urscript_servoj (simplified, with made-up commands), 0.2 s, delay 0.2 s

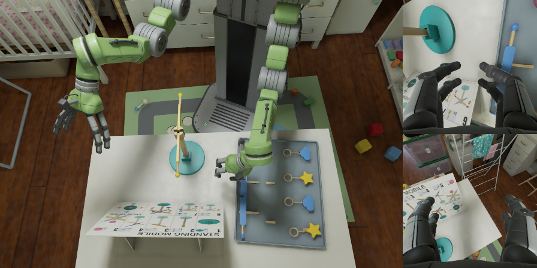R joints 0 22 54 62 38 -114 128, 727 -198 420, 71 0 -71, 0 -100 0, 126, tips 18 -74 147, 18 74 147, -18 74 147, -18 -74 147. L joints 10 12 25 73 71 -132 -28, 572 193 111, 12 -35 -93, -27 89 -37, 34, tips 19 25 146, 18 -25 146, -18 -25 146, -18 25 146. Torso joints 785. Base. Camera 871 306 1201, -34 -22 -91, -42 91 -7
right: servoj([0.0017, 0.3910, 0.9440, 1.0828, 0.6599, -1.9923, 2.2330])
right: rq_move(0)
right: set_thumb([0.018, -0.074, 0.147])
right: set_index([0.018, 0.074, 0.147])
right: set_middle([-0.018, 0.074, 0.147])
right: set_ring([-0.018, -0.074, 0.147])
left: servoj([0.1797, 0.2171, 0.4294, 1.2665, 1.2391, -2.3106, -0.4932])
left: rq_move(187)
left: set_thumb([0.019, 0.025, 0.146])
left: set_index([0.018, -0.025, 0.146])
left: set_middle([-0.018, -0.025, 0.146])
left: set_ring([-0.018, 0.025, 0.146])
set_torso([0.785])
set_base([0.000, 0.000, 0.0000])

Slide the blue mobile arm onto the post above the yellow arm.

right: servoj([0.0014, 0.3987, 0.9488, 1.0769, 0.6645, -2.0018, 2.2380])
left: servoj([0.1349, 0.2896, 0.3800, 1.2173, 0.9247, -2.4147, -0.4422])
left: rq_move(188)
left: set_thumb([0.019, 0.024, 0.146])
left: set_index([0.018, -0.024, 0.146])
left: set_middle([-0.018, -0.024, 0.146])
left: set_ring([-0.018, 0.024, 0.146])
set_torso([0.780])
set_base([0.000, 0.000, 0.0001])
